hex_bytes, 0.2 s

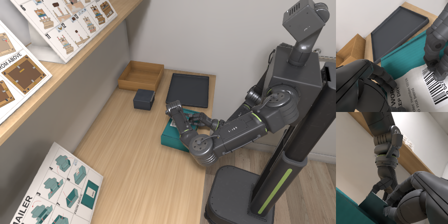R 131 862 835, -88 42 22, -41 -91 10, 0, tips 12 35 104, 18 44 105, 3 44 105, -11 40 101, -23 40 92. L 55 876 862, 0 100 0, -3 0 -100, 35, tips 12 -15 105, 17 -62 105, 3 -63 105, -11 -64 102, -23 -65 92. Base. Camera 1763, 1 69 73, 100 -1 0

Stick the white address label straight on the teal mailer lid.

800800800800800800FFF8008008007FC7EF7FE800800800800800800800800800800800800800800800935800800800800800800800800800800800800800800800800800800
